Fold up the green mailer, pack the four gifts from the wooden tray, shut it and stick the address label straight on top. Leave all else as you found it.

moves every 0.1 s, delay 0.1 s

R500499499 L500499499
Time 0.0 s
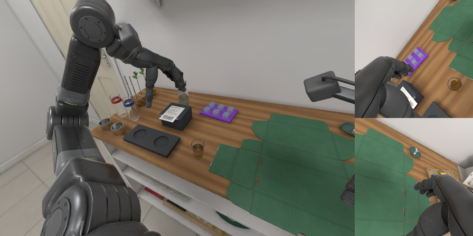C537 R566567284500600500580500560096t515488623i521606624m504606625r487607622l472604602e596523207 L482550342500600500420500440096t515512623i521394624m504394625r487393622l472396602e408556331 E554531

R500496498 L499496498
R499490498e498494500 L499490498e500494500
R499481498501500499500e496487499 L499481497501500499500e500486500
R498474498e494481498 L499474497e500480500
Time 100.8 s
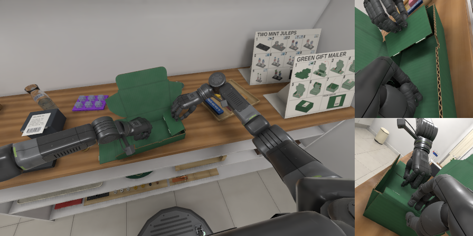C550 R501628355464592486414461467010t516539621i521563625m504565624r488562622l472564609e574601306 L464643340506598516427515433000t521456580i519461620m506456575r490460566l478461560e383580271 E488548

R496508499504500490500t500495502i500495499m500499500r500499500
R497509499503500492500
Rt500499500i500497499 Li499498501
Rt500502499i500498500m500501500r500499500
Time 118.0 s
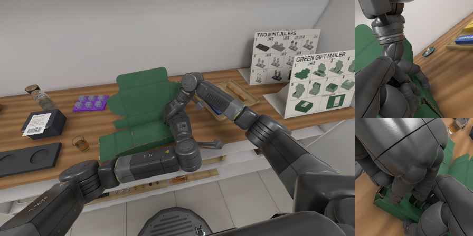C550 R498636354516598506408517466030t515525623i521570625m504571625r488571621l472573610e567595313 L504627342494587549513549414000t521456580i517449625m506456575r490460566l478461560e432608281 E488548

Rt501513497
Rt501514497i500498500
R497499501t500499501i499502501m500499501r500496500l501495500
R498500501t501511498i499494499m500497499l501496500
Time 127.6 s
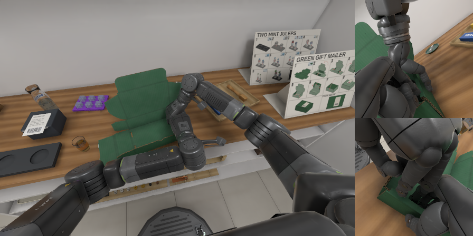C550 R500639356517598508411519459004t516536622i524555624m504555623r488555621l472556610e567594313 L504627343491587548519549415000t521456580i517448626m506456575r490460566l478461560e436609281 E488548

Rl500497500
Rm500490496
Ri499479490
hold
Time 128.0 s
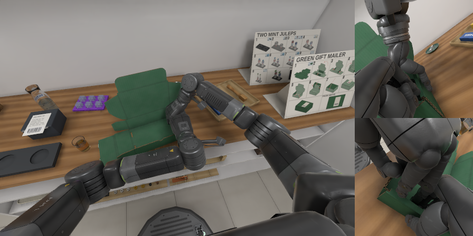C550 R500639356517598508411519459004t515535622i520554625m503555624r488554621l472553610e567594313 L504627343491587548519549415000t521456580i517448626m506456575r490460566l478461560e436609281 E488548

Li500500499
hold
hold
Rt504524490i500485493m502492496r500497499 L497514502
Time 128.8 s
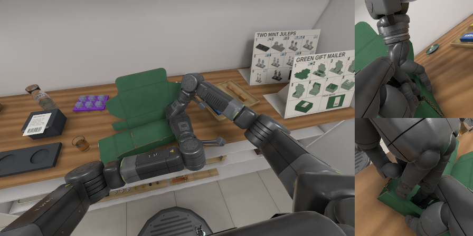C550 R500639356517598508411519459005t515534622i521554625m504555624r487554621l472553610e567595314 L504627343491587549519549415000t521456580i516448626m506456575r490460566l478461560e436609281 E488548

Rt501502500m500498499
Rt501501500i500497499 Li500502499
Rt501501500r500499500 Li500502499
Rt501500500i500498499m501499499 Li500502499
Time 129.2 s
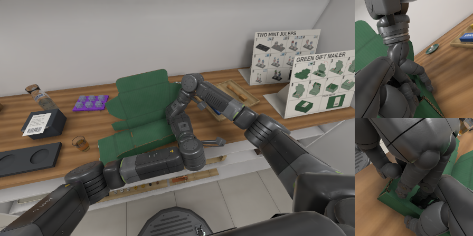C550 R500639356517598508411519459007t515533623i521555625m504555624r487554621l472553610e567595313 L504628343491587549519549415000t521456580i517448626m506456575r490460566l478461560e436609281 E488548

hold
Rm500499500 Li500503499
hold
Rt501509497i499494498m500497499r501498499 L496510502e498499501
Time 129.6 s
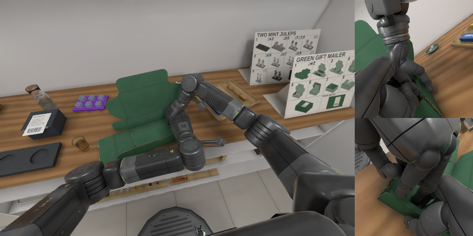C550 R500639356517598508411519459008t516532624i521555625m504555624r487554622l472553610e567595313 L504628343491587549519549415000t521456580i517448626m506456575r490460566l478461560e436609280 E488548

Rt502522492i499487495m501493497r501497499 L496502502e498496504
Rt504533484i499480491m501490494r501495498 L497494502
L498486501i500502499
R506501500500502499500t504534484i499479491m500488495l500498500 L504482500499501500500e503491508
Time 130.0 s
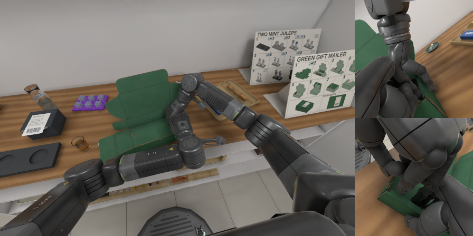C550 R500639355517598508411519459004t516535623i519553625m505553623r488553621l472553610e567594312 L503625343490588546519547414000t521456580i517453624m506456575r490460566l478461560e436607281 E488548

R515500499500504499500 L513488498500503500500e506486512
R524501498500505500500t504533483i500479490 L520495498500505500500i500498501e509486511
R528501498500506500500t503534483 L524499498500506500500e512491507
R529501499500506500500 L524499498500506500500e514496504
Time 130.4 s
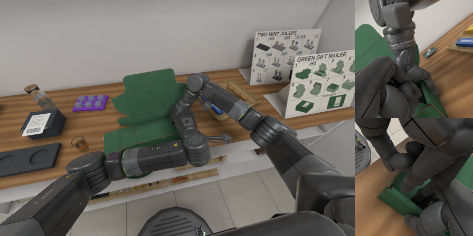C550 R506639355517598507409519463003t516534623i521553625m504552624r488552621l472551610e571595311 L509623343492588546515547413000t521456580i517453624m506456575r490460566l478461560e438604284 E488548

R528501499500506499500e525498492 L524499498500506500500e515498502
R527501499500506499500 L523499498500506500500e514498502
R527501499500506499500 L523499498500506499500e515497501
R528501498500506499500 L523499498500505499500e515498501
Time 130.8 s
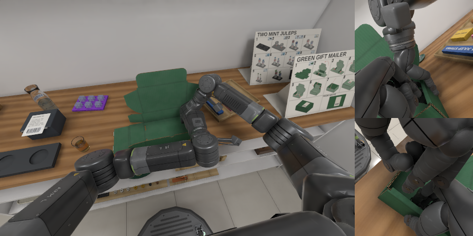C550 R516639355518598506406519471003t516534623i521553625m504552624r488552621l472551610e580594308 L518623342495588547508547412000t521456580i518452625m506456575r490460566l478461560e443602286 E488548

R528501498500505499500 L523499498500505500500e515497501
R523501498500504500500 L519500498500505500500
L510499498
R504501499 L502499499
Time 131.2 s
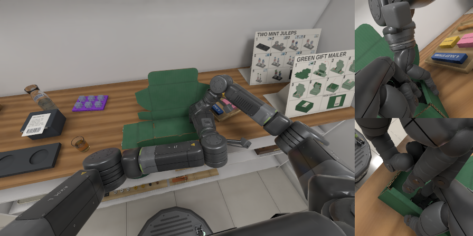C550 R525639355518598504405518477003t516534623i521553625m504552624r488552621l472551610e588594304 L526623342498588547502547412000t521456580i518452625m506456575r490460566l478461560e448601286 E488548

hold
hold
Rt502534482m501489493r500499500
hold
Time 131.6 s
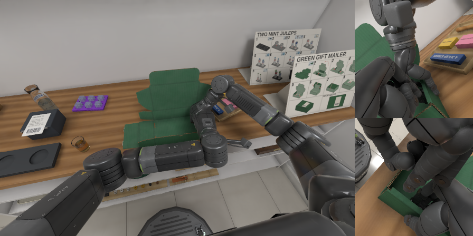C550 R526639355518598504405518477003t516534623i521553625m503552624r488552621l472551610e589594304 L526623342499588547502547412000t521456580i518452625m506456575r490460566l478461560e449601286 E488548

L499499498
L499498497
R500501500501501499500
hold
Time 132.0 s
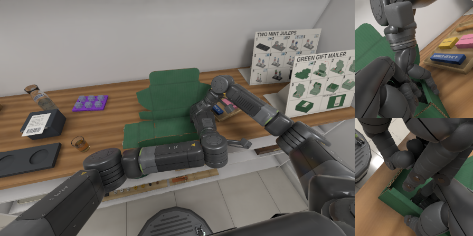C550 R526639355518598504405518477003t516534623i521553625m501552624r488551621l472551610e589594304 L526622341499588547502547412000t521456580i518452625m506456575r490460566l478461560e449601286 E488548

hold
L500504502500503500500
L501509504500506500500
L500514503500506500500
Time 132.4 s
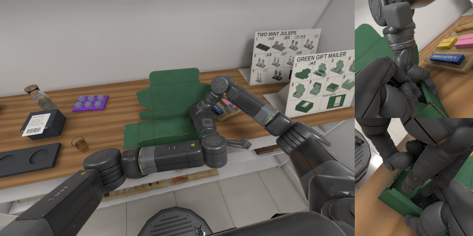C550 R526639355518598505404519477003t516534623i521553625m501552624r488552621l472551610e589594304 L527623342500588547500547412000t521456580i518452625m506456575r490460566l478461560e448601286 E488548

L499514500
Rt501534483m503489494r500498499 L499509499
hold
hold
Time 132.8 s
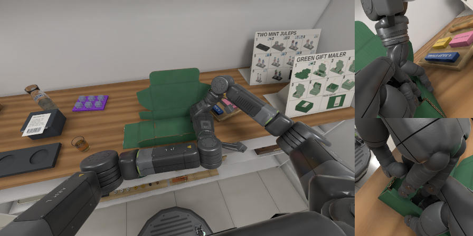C550 R526639355518598505404519477003t515534623i521553625m501552624r488551621l472551610e589594304 L527627343502588547496547412000t521456580i517451625m506456575r490460566l478461560e446603286 E488548

Rt500527489i499485493m503490494r500499500 L499505500
Rt500510497i500495498m501497498 L499506500i500501499
Rt500499500i500501500m500501500r500501500l500501500 L499507500i500502499
Ri499501500m500502500r500502500l500502500 L499507500
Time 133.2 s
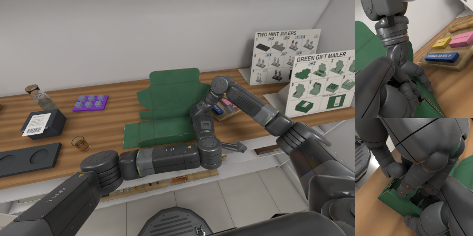C550 R526639355518598505404519478005t516533624i522553625m501552624r487551621l472551610e589594304 L527627343503588547496547412000t521456580i517452625m506456575r490460566l478461560e446603285 E488548

Rt500499500i499502500m500502500r500503500l500503500 L499508500i499499500
Rt500499500i500502500m499502500r500503500l500503500 L498509500
Rt500495500i500507500m499508501r500508500l500505500 L498511500
R499497500t500492500i500513499m501510500r499513501l500512500 L498514500
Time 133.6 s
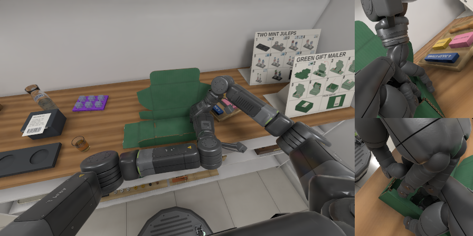C550 R526640355519598505404519478012t516530624i521557625m501557624r487556621l472555610e589594304 L527627343503588548496548412000t521456580i517452625m506456575r490460566l478461560e446603285 E488548

R498481499t500495501i500510500m501510501r500510500l500514500 L498516500
R497465498t500499501m502506501r500506500l500510500 L498518500
R498457499499502501500m502503501r501503500l501506500
R501462501498505501500 Li500501500
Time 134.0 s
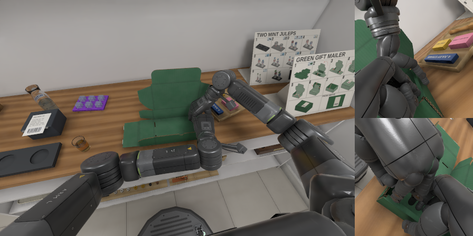C550 R526631355519598505404519478027t515525624i521567625m502566625r487567621l472568610e590592306 L528628343503587549496549413000t521456580i517450625m506456575r490460566l478461560e447604286 E488548

R508471504498509502500
R513479505497513503500t499501500 Li500503499
R517486507496516504500 Li501505498
R519489508496518505500 Li501507498
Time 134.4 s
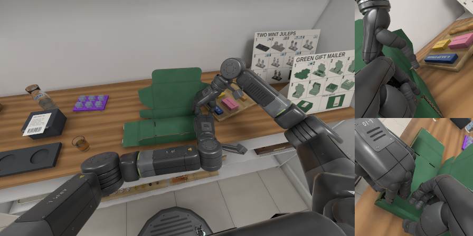C550 R529620355516599500402516490026t515526625i521567625m504567625r488568621l473570610e593588306 L528628343504587549496549413000t521456580i516447626m506456575r490460566l478461560e447604286 E488548

R520491509496519505500 Li501509497
R521491509497519505500 Li502510496
R520491508497519505500 Li501508497
R520491508496519505500 Li501507498
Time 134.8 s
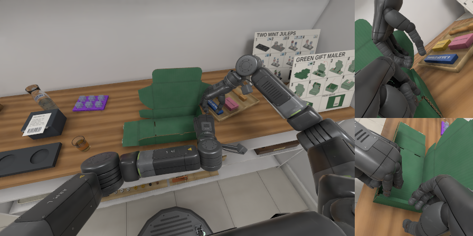C550 R537616358508599492402509515026t515526625i521567625m504567625r488568621l473570610e599587302 L528627343504587549496550413000t521456580i516448626m506456575r490460566l478461560e447604286 E488548

R520491508496518505500 Li501508497
R520491508496518505500 L495516503
R521491508497519505500 L495510503i501509497e500498502
R520491508496519505500 L496505503
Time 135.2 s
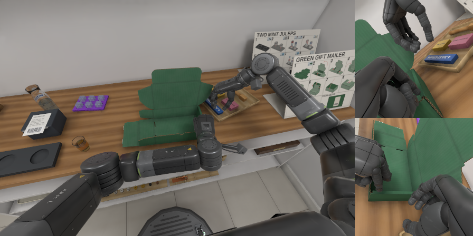C550 R545612360498599487408503539026t515526625i521567625m504567625r488568621l473570610e605585297 L528627343504587549496549413000t521456580i516448626m506456575r490460566l478461560e447604286 E488548

R520491507496519505500 L497504502
R518491506497518504500 L498504501i502511496
R512493503498512502500
hold
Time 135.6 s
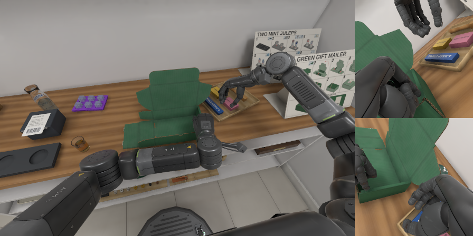C550 R552609361487598484421500562026t515526625i521567625m504567625r488568621l473570610e612582290 L527627343502588548496548412000t521456580i517453624m506456575r490460566l478461560e446603286 E488548

hold
R499499500
hold
Rt505502500i500504501m500501500
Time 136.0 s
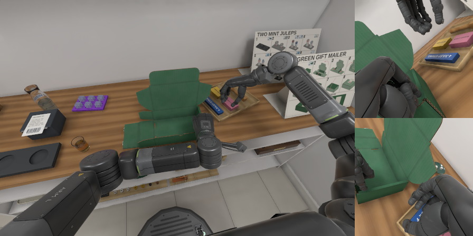C550 R553609361487598484421500562026t515526625i521567625m504567625r488568621l473570610e612582290 L527627343502588548496548412000t521456580i517453624m506456575r490460566l478461560e446602286 E488548

Rt528515497i501523500m500513504r500505501l499501500
Rt547533485i503552490m500535504r499520503l496510499
Rt544550469i504557480m500564491r497546497l492524496 Li501507497
Rt518556458i504544477m501564478r496559484l490541484
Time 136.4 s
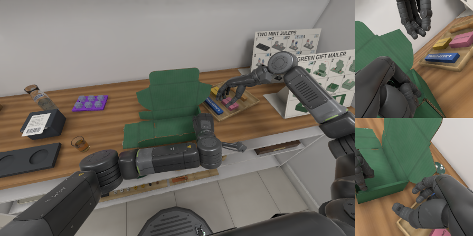C550 R553609362487598483421500562037t555549617i523607622m503594630r487583624l470577609e612582290 L527627343502588548496548412000t521456580i517453624m506456575r490460566l478461560e446602286 E488548

Rt494545465i503525481r496550475l492536481
Rt487527478i502512489l496525482 Li501508497
Rt493509493i499501499m500503497r499510491l499510491
Rt498494505i493478518m499481511r500494505l500502498 Li501507497
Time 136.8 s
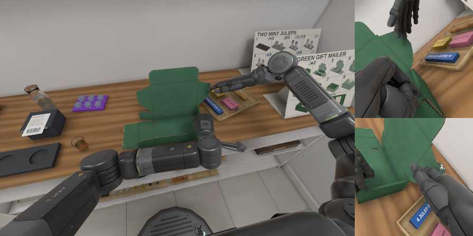C550 R552609361487598483421500562026t559602574i527642599m505646609r482641601l461620589e612582290 L527627343502588548496548412000t521456580i517454624m506456575r490460566l478461560e446602286 E488548

Rt495479513i490445529m499434514r502453521l502480513 Li501505498
Rt485466512i493420521m501406482r506411501l510438511
Rt472458502i498434506m502427456r507415462l515424482 Li501506497
Rt471463494i500465498m502469458r505453447l512447458
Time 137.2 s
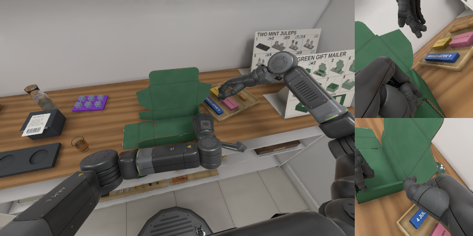C550 R553609362487598483421500562000t547576588i516573629m504558609r487566613l468573603e612582290 L527627343502588547496548412000t521456580i517454624m506456575r490460566l478461560e446602286 E488548

Rt481477494m501494481l509482464
Rt490489496i500497499m501498493 Li501506497
Rt496496499i500498500m500499498r500500497l501500496 Li501505497
R498499506498499500500t498497499i501496499m500500497 L498497498
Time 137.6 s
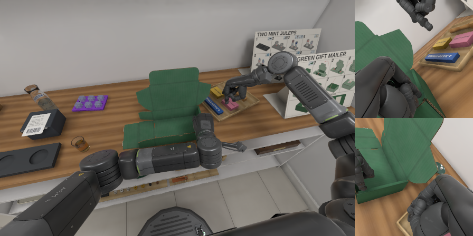C550 R553609362487598484421500562000t523546581i517551625m506543577r490540567l478538561e612582290 L527627343502588547496548412000t521456580i518454624m506456575r490460566l478461560e446602286 E488548

R496499518495498499500 L497482499499501501500i501504498
R494498528492496499500 L490475501498505501500i501504498e486488509
R492498532491495498500 L478479503496511501500i500499500e466481513
R492498532490495498500 L467491504494516502500e449481509
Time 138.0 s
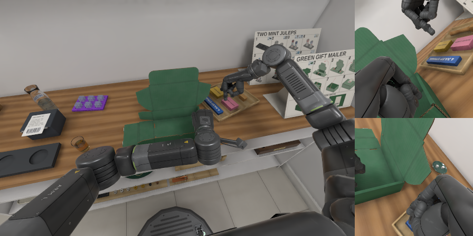C550 R551608369489596476419505559000t521544581i517548625m506543575r490541566l478539560e605582297 L524621343503589546492546411000t521457581i518457623m506456575r490460566l478461560e444600287 E488548

R492497532491495498500 L462497504493519502500e443483504
R494496524493497498500 L461499503492520502500
R498498511 L461500503492520503500
L463500504493520503500
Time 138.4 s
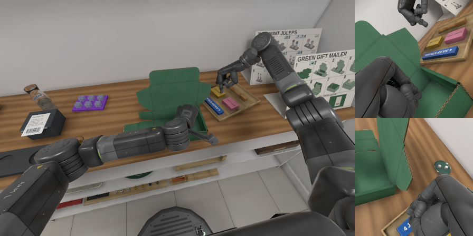C550 R549608379493593464416514553000t521544581i517548625m506543575r490541566l478539560e590577311 L511620344510593535469536412000t521457581i518456623m506456575r490460566l478461560e423594288 E488548

R501499498 L465503504493520503500
R500499499 L468508505493519504500
L471514507494519505500e472473497
R499499500500499500500 L476521509496519506500e482474500
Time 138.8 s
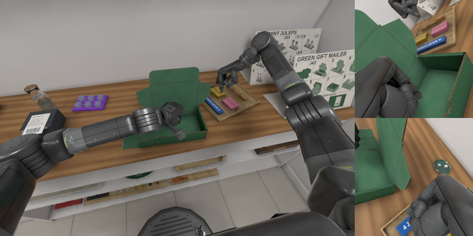C550 R550608380493593464417514553000t521544581i517548625m506543575r490541566l478539560e589576312 L498623346513596523445526421000t521457581i518456623m506456575r490460566l478461560e406585286 E488548

L480528509497520507500
L484531509498519507500
L487532508498516507500
L491531506499512505500
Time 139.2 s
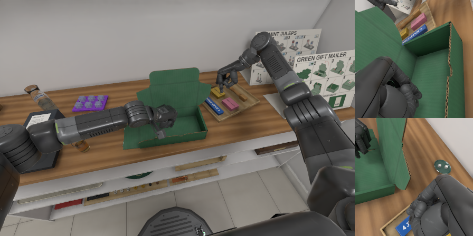C550 R550608380493593464416514552000t521544581i517548625m506543575r490541566l478539560e588576313 L491634350509598516424517437000t521457581i518456623m506456575r490460566l478461560e401577287 E488548

L495531502
L497524500
L499513498500501500500
Li499496501
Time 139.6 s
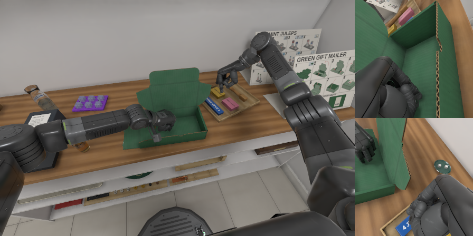C550 R550608380493593464416514552000t521544581i517548625m506543575r490541566l478539560e588576313 L489644351508599516419515444000t521457581i518458622m506456575r490460566l478461560e404577288 E488548

hold
hold
Li499495502
Li499494502
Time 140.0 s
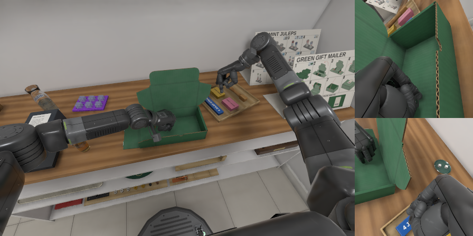C550 R550608380493593464416514552000t521544581i517548625m506543575r490541566l478539560e588576313 L489644352508599515418515444000t521457581i518458623m506456575r490460566l478461560e404577289 E488548

R499498498 L498508498
R498497497 Li499493502
Li499492503
R499498499 Li498492503
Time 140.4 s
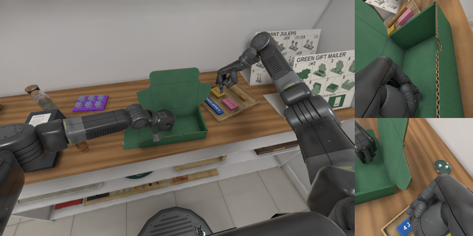C550 R549608380493593464416514552000t521544581i517548625m506543575r490541566l478539560e588576313 L489643352508599515418515444000t521457581i518457623m506456575r490460566l478461560e404577289 E488548

Li498491503
Li498488504
hold
R492499507 Li498487504
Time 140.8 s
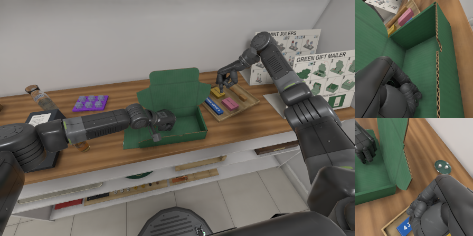C550 R550608380493593464416514552000t521544581i517548625m506543575r490541566l478539560e588576313 L489643352508599515418515444000t521456581i518457623m506456575r490460566l478461560e404577289 E488548

R479499519 Li497486504
R468500522 Li497485504
R463501512
R469502498499501501500 Li497484504
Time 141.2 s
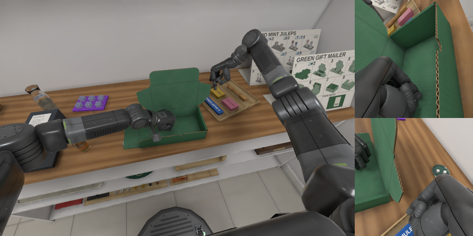C550 R540608386493593464416514552000t521544581i517548625m506543575r490541566l478539560e578573319 L489643351508599515418515444000t521456580i518456623m506456575r490460566l478461560e404577289 E488548

R480503488498503504500 Li497484504
R491502484498506507500 Li497484504
R500501483498510507500 Li497484504
R504500484499513507500e532517479
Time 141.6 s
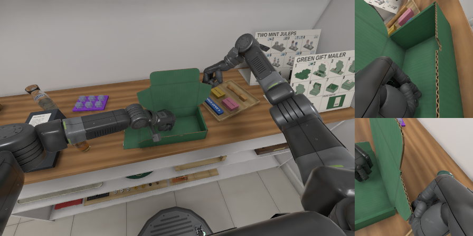C550 R534609381486592462418511556000t521544581i517548625m506543575r490541566l478539560e580578317 L489643352508599515418515444000t521456580i517454624m506456575r490460566l478461560e404577289 E488548

R505500485499514506500e532515478
R503500485500514506500 Li497485504
R501500486500514505500
R499499487501515505500 Li497486503
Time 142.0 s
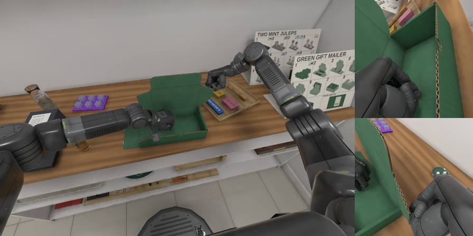C550 R535608376472590466430505571000t521544581i517549625m506543575r490541566l478539560e592584308 L489643352508599515418515444000t521456580i517453624m506456575r490460566l478461560e404577289 E488548

R497499486501516506500 Li497485504
R496499485502516506500i500498499
R495500484503516506500 Li497483504
R492500485503517507500i500497499 Li497484504
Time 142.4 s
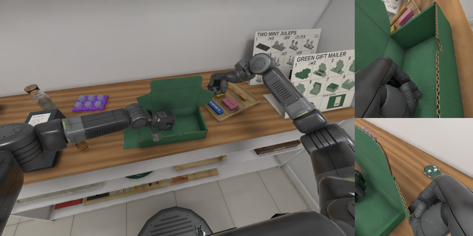C550 R534608371459588475446499584000t521544581i517550625m506543575r490541566l478539560e601588298 L489643352508599515418515444000t521456580i517453624m506456575r490460566l478461560e403577289 E488548

R488500485503517509500t500501499i501495498 Li497483504
R485500486503517511500i500497499 Li497485504
R483500486504516512500i500496499 Li497483504
R480501488505516513500 Li497485504
